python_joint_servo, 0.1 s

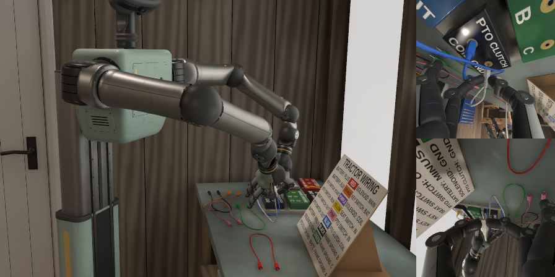R joints 86 9 -109 91 -31 1 -34, 485 197 148, 1 64 -77, -91 -32 -28, 5, tips 0 -15 129, 23 91 138, 0 8 131, -23 91 138. L joints 93 74 -124 87 -59 30 -87, 411 443 81, -11 -45 -89, 98 -18 -3, 4, tips 0 13 144, 23 -78 145, 0 -9 146, -23 -89 140. Torso joints 857. Base. Camera 846 -1203 606, -39 90 -19, 92 40 1
right.servo_j([1.493, 0.160, -1.903, 1.587, -0.537, 0.018, -0.598])
right.gripper.move(0.005)
right.move_thumb(0.000, -0.015, 0.129)
right.move_index(0.023, 0.091, 0.138)
right.move_middle(0.000, 0.008, 0.131)
right.move_ring(-0.023, 0.091, 0.138)
left.servo_j([1.622, 1.290, -2.164, 1.518, -1.034, 0.518, -1.512])
left.gripper.move(0.004)
left.move_thumb(0.000, 0.013, 0.144)
left.move_index(0.023, -0.078, 0.145)
left.move_middle(0.000, -0.009, 0.146)
left.move_ring(-0.023, -0.089, 0.140)
torso.move(0.857)
base.move(0.000, 0.000, 0.000)

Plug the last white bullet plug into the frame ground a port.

right.servo_j([1.494, 0.159, -1.902, 1.585, -0.538, 0.020, -0.597])
right.gripper.move(0.000)
right.move_thumb(0.000, -0.013, 0.128)
right.move_middle(0.000, 0.004, 0.129)
left.servo_j([1.619, 1.282, -2.166, 1.498, -1.035, 0.526, -1.522])
left.gripper.move(0.000)
left.move_thumb(0.000, -0.013, 0.130)
left.move_middle(0.000, 0.029, 0.119)
